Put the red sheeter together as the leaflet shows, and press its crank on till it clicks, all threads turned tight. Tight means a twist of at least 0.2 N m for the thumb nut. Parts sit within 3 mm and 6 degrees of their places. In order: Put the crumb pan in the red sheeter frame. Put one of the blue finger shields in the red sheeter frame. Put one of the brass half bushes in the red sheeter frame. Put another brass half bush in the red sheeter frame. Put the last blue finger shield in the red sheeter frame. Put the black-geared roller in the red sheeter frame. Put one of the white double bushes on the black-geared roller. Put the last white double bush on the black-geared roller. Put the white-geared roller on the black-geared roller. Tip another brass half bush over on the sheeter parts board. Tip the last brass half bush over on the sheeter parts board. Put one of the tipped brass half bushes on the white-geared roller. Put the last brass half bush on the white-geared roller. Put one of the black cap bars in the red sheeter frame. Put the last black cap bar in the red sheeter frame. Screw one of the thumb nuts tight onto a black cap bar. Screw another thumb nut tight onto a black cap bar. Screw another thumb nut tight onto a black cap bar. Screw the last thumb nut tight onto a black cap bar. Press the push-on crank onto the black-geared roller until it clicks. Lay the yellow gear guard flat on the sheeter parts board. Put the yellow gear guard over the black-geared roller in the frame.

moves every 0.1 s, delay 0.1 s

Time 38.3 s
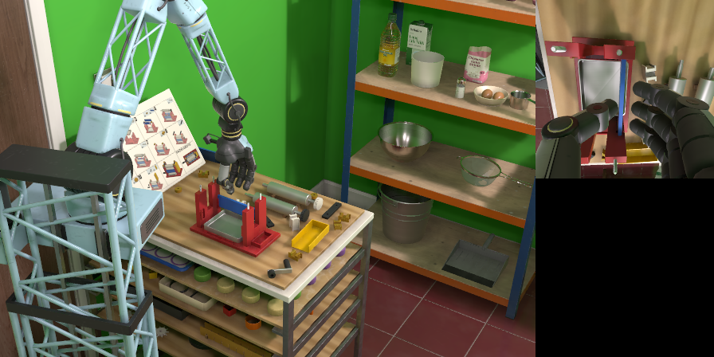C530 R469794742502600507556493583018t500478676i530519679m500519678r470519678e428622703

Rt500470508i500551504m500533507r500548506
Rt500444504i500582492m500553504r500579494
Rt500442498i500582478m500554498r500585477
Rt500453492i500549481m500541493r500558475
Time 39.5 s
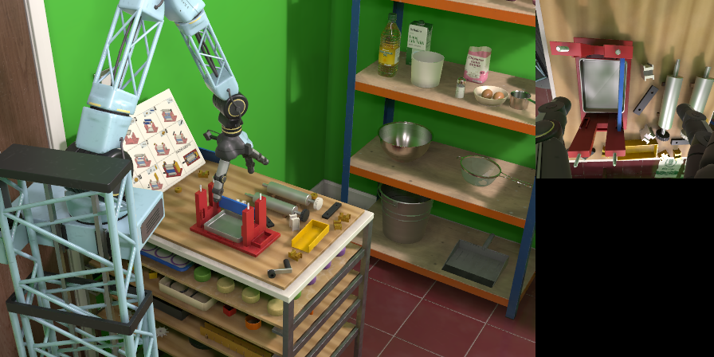C530 R470789742502600507556493583149t500412677i530624657m500585679r470625657e425619700

R500437500t500509499m500490499
R500434500t500507500m500490500
R501434500t500506500m500489500
R504436500498501501500t500506500m500489500
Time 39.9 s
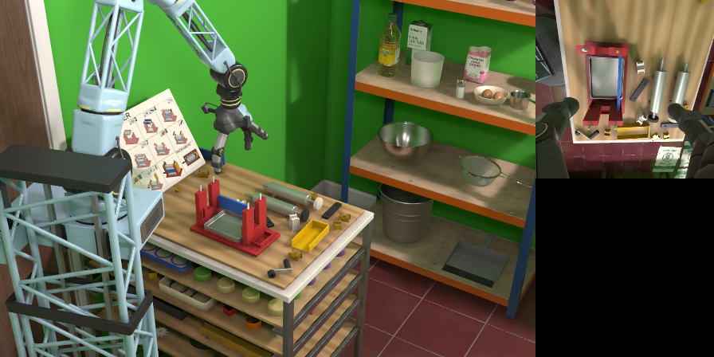C530 R469765742502600508556492583124t500424676i530625657m500572678r470625657e412609685

R513446500497504501500t500507499m500489500
R526458499496508500500t500508499m500489500
R542474499494514500500t500508500m500488501e505506516
R555487499492518500500t500509500m500488500e514513534
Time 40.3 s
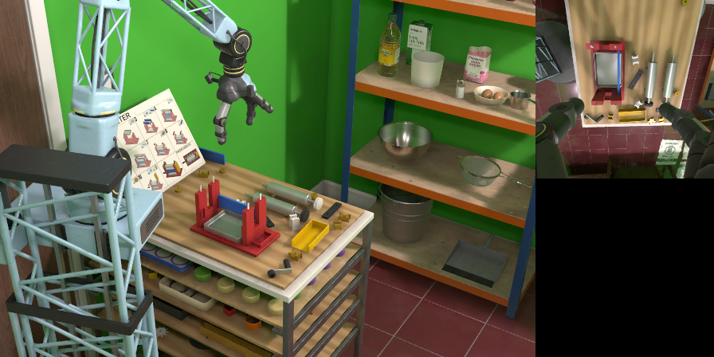C530 R474743742502600505560494580104t500431676i530625657m500558678r470625657e407604673

R563497500491521499500t500509500m500488500
R567500499490522498500t500509500m500488500
R567500497490522496500t500509500m500488500
R567500498491522495500t500509500m500488500
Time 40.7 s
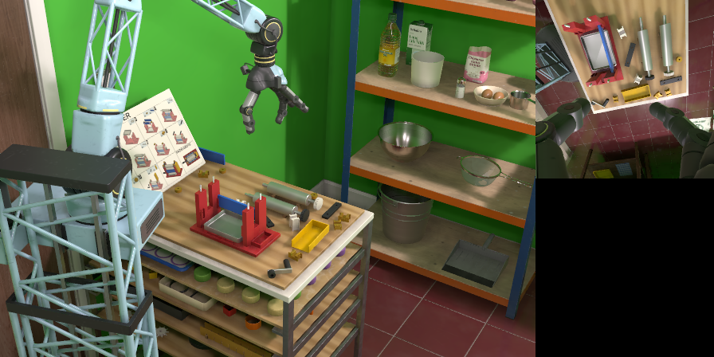C530 R498739741503600493580502560080t500441676i530625657m500544678r470625657e414611689

R566501499491522495500t500509500m500488500
R567501498491522494500t500510500m500495500
R566502498491521493500t500511500m500495500
R563504498492520493500t500512500
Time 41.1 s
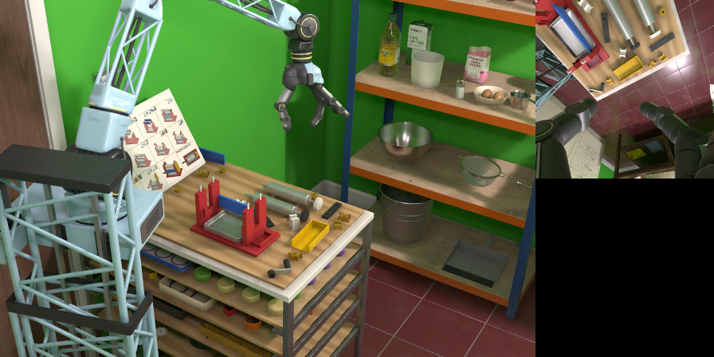C530 R525739740504598479595503533057t500451676i530625657m500531678r470625657e428625707

R555513498493517493500t500512500
R544525498495513494500t500512500
R527541498497508496500t500503500i500499501m500494499r500499501
R513553499t500509497i500495505m500482494r500497503
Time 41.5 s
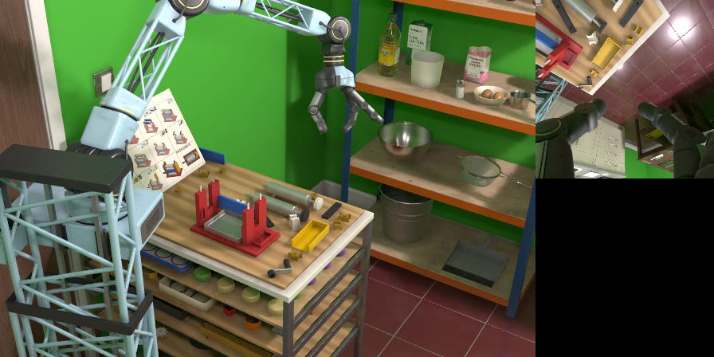C530 R548744740505595468600497508042t500464676i530625657m500529678r470625657e442642720

R504563500499501498500t500502500i500501500m500501500r500499500
R501566501t500502500i500501499m500502501
R499568501t500501501m500510503r500502498e509530518
R499567500e511531516
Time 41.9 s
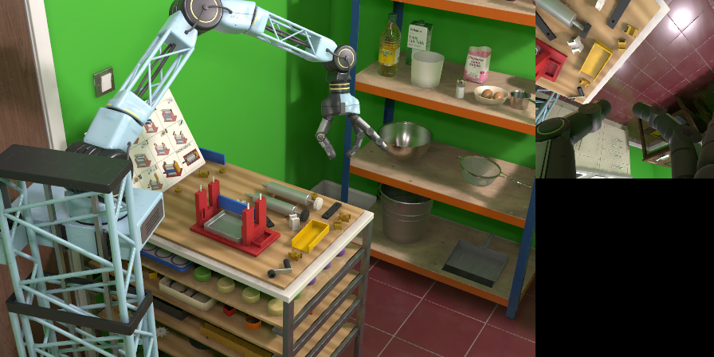C530 R551768739506594466600495504032t500468675i530624658m500523677r470623658e449654727

R499567499501499500500i500503497e512532515
R499567500i500504496
R500565500
R500561500
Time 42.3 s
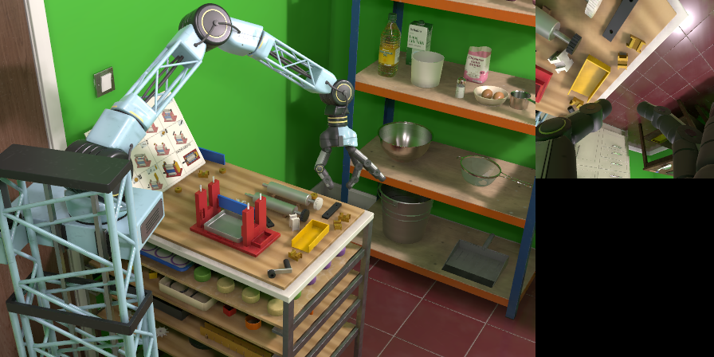C530 R551795739506594466600496505035t500469676i530622660m500528678r470625657e454668733

R499551500i500503497
R499538500
R499521500
R500507500
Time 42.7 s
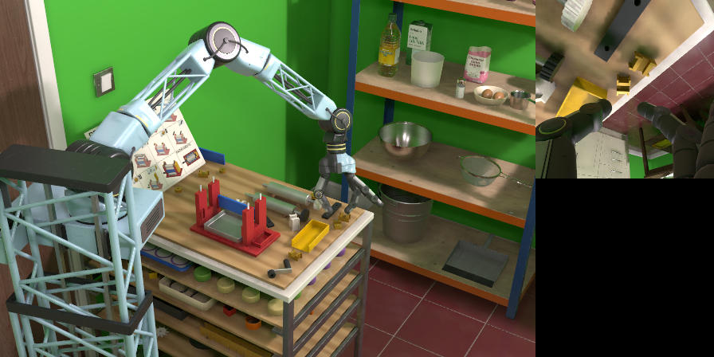C530 R551816739506594466600496505035t500470676i530621660m500528678r470625657e459681737

Ri500503497
hold
hold
R500510499i500503497
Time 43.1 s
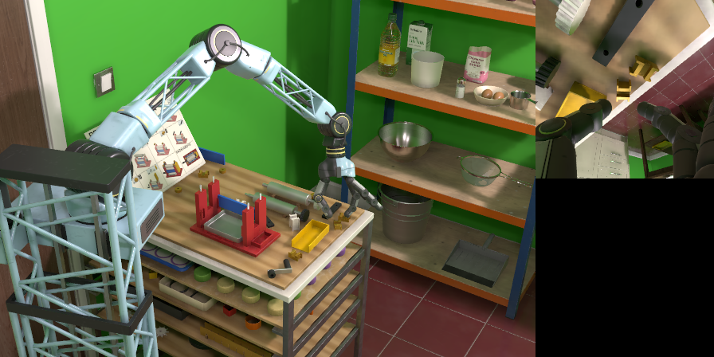C530 R551818739506594466600495505035t500470676i530620661m500528678r470625657e459681737

R499518497
R499522497
R500517499i500503497
R500510500
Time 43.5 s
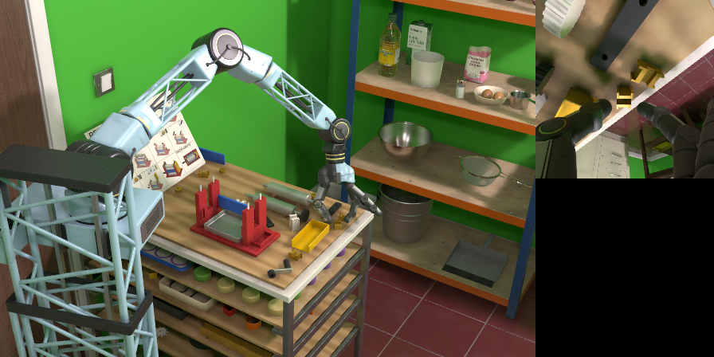C530 R551824739506594466600495505035t500470676i530619662m500528678r470625657e461685737

R500504500i500503497
Ri500503497
hold
hold
Rt500503500i500509492m500497500
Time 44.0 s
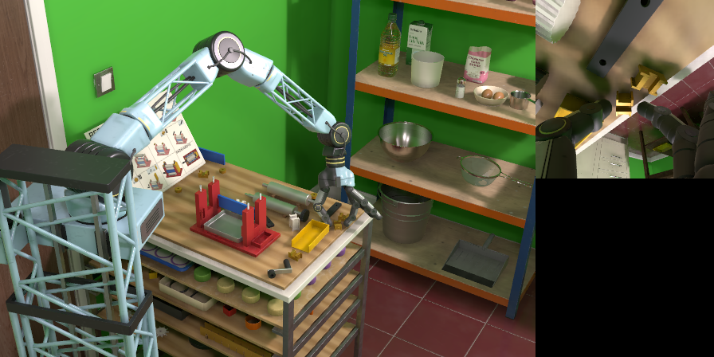C530 R551826739506594467600495505035t500470676i530616665m500528678r470625657e461687738

Rt500506500i500509492m500493500
Rt500510500m500490500
Rt500501500m500499500
Rt500504499i500504497m500494498r500497502
Rt500507498i500499500m500489496r500493506
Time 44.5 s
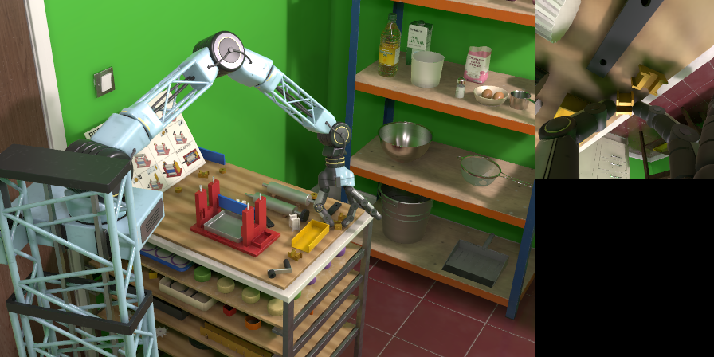C530 R551826739506594466600495505021t500476676i530620661m500521678r470625657e461687737

Rt500510497i500495504m500485495r500493506
Rt500507498i500492506m500490497r500492506
Rt500505499i500492506m500494498r500492506
Ri500492506r500492506
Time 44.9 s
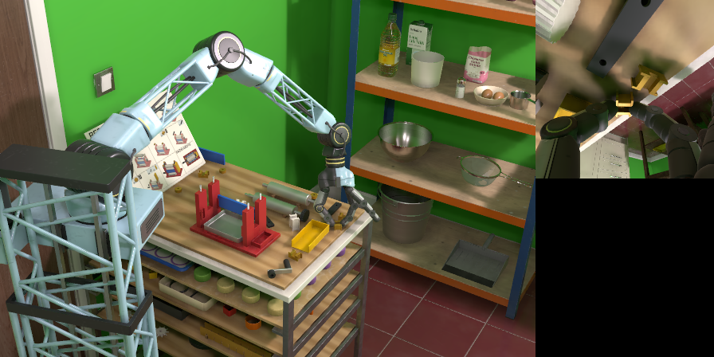C530 R551826739506594466600495505015t500478675i530617664m500516676r470617663e461687738

Ri500492505m500493498r500492505
Ri500492505r500492505
Rt500505498i500494504r500492505
R500499500t500506498i500493504m500491497r500492505
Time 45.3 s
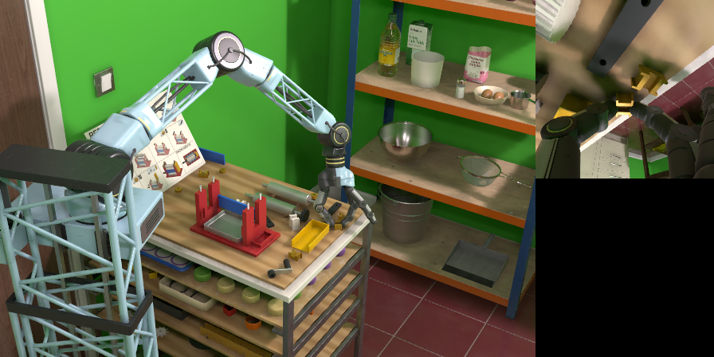C530 R551826739506594466600495505015t500478675i530606671m500517677r470607670e461687738

R500493500i500495502r500492504
R499485500t500507498i500498501
R499472500i500498501m500490497r500496502
R498461500500501500500i500496502r500497501
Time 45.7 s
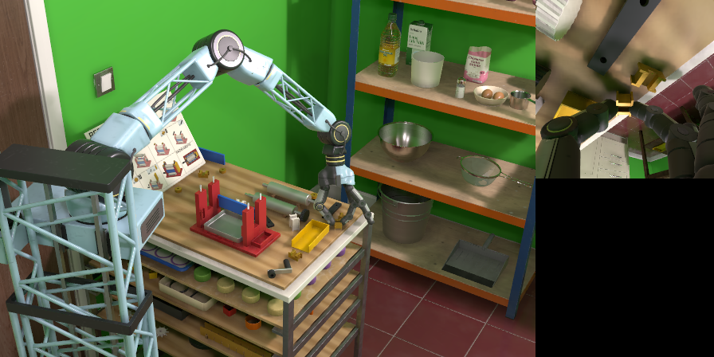C530 R551824739506594467600495505015t500479675i530600674m500517677r470598675e461685737

R498449499t500508498i500497501m500488496r500497501
R496443498500501500500t500508497i500498501m500488495
R495437498500501500500i500498501
R493437499500502501500i500497501
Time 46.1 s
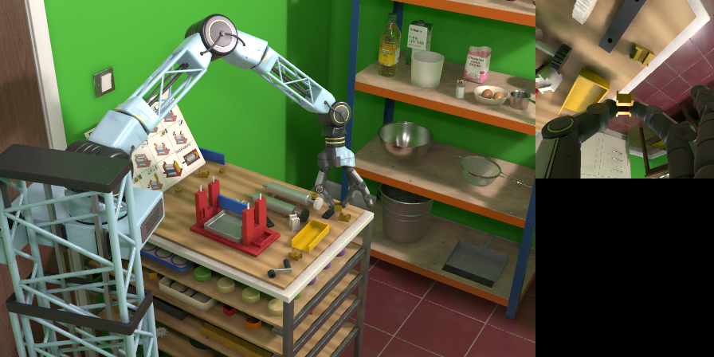C530 R550805738506594467600495504014t500479675i530597675m500516677r470594676e456672734

R488442497500504501500
R481451494500506501500e477469492
R467466490500509501500
R456479488500512501500
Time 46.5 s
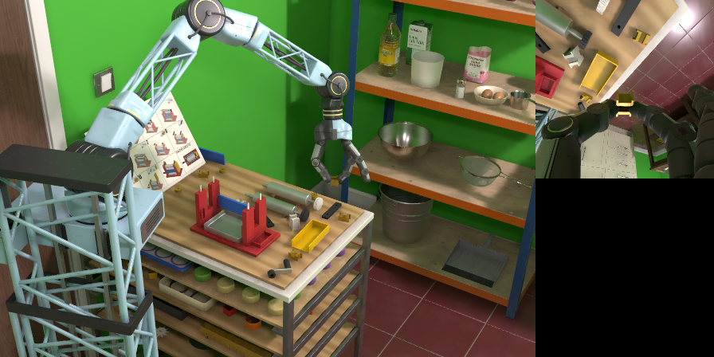C530 R545782737504594468600495499014t500479675i530594677m500516677r470594676e448656730

R446491485500515501500
R441497483499517501500
R437500482499518501500
R437501483499518501500
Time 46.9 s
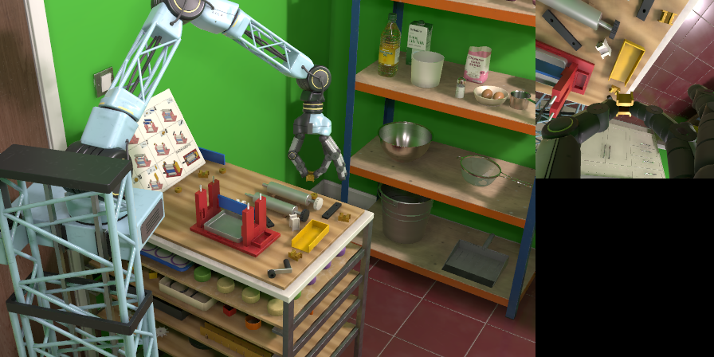C530 R525776731498595468598496480014t500479675i530594677m500516677r470594676e435645727

R438502483499517501500
R442506483498516501500
R449515485498514501500
R457523488498512501500
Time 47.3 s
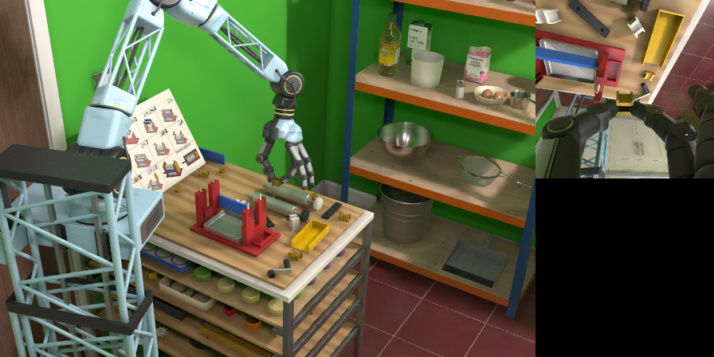C530 R500777724490594469590495458014t500479675i530594677m500516677r470594676e422636725

R470528492499509501500
R481526495499506501500
R491517497
hold
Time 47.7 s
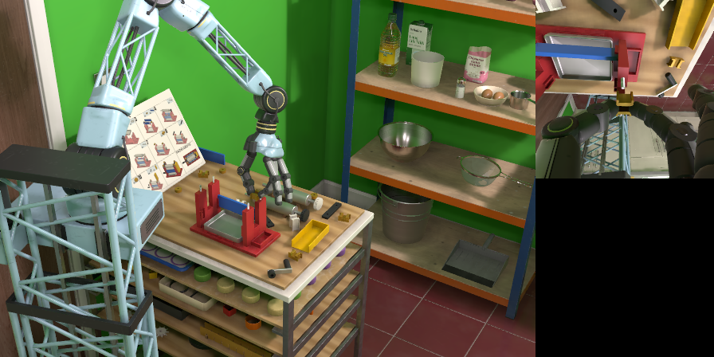C530 R487787720485594469584495446014t500479675i530594677m500516677r470594676e419638727

hold
hold
hold
R500503500500500499500
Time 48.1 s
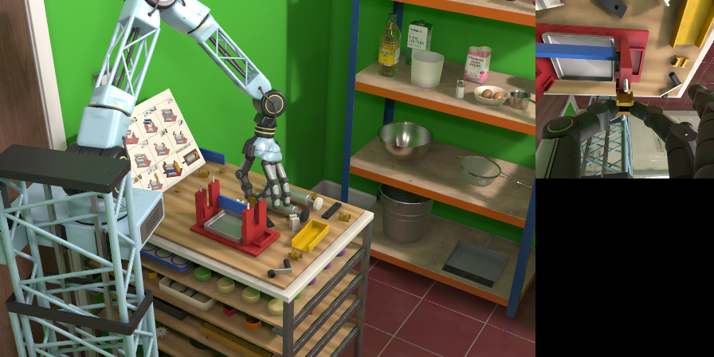C530 R486789719485594468584495446014t500479675i530594677m500516677r470594676e419639728

R499505499
R499506499500500499500
R500504499
R500504500
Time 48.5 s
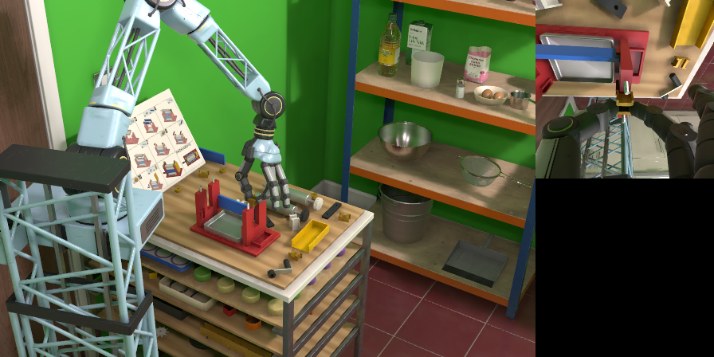C530 R486791719486594468584495446014t500479675i530594677m500516677r470594676e419640729

R500504500
hold
hold
hold
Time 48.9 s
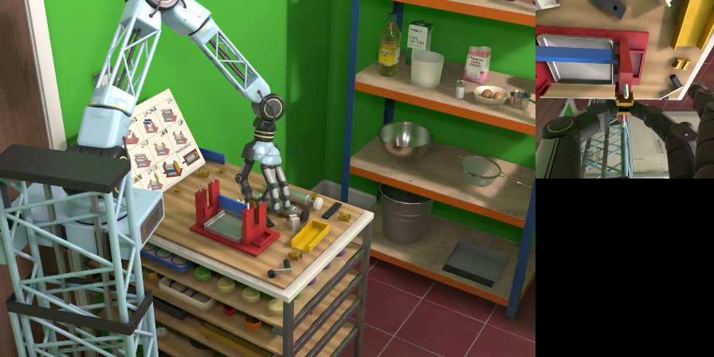C530 R486792719486594468584494446014t500479675i530594677m500516677r470594676e420641730

R500505500
R500510500
R500517500
R500519501501500499500
